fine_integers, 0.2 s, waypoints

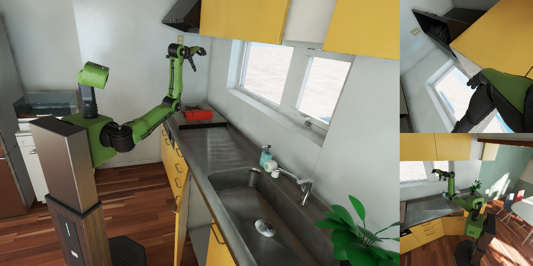R 618 -261 1570, 68 -22 -70, 72 3 69, 96, tips 15 -12 123, 21 106 124, 4 106 125, -12 107 122. Camera -572 -841 1733, 82 37 -43, 44 -90 8
61781,-26139,157042,17458,16469,4895,9600,1497,-1210,12304,2101,10571,12421,396,10625,12529,-1246,10702,12153

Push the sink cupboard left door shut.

61558,-24770,150196,18167,16754,4906,9600,1492,-1200,12307,2113,10562,12425,393,10631,12533,-1256,10666,12164
